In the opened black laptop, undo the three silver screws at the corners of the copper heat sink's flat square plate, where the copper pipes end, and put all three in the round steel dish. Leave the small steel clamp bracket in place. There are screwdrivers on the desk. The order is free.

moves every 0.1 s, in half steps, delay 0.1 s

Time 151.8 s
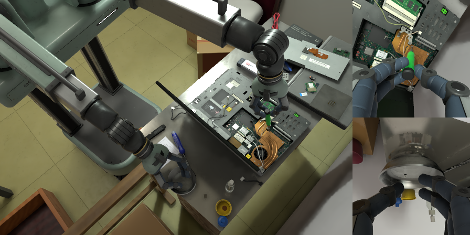C561 R486700303561571465549501587020t500481646i512518647m488518647e430647339 L553674345517598487591479465006t500511646i512489646m488487646e523614368

hold
L503502499494464506500
L504504499486424510500
L509504499480384517500
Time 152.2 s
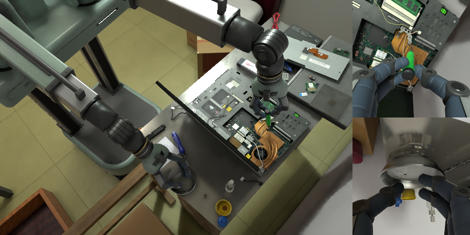C561 R486700303561571465549501587020t500481646i512518647m488518647e430647339 L553674345517598487594480474006t500511646i512489646m488487646e523614368

L508504501475362519500
L510504503474350521500
L510504503472346521500
L509504505472344521500
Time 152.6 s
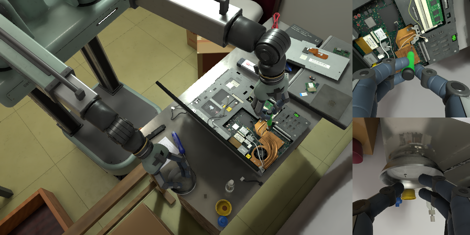C561 R486700303561571465549501587020t500481646i512518647m488518647e430647339 L554674345517598487587491548006t500511646i512489646m488487646e524614368

L506504506472344521500
L504506508472344521500
L502506507472344521500
L501506509472344521500
